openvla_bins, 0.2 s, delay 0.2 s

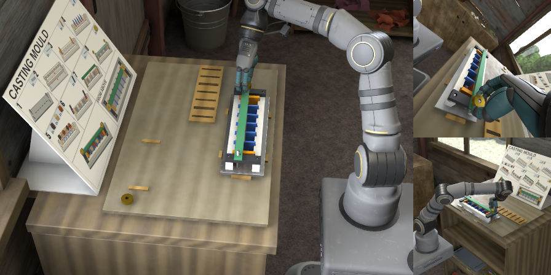R 101 -137 1646, 1 73 69, -42 62 -66, 20, tips 13 23 104, 20 56 104, 6 56 104. Base. Camera 1112, -1 -73 -69

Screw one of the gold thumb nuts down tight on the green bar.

128 128 128 129 188 184 16 128 128 129 128 128 128 128 128 128 128 128 128
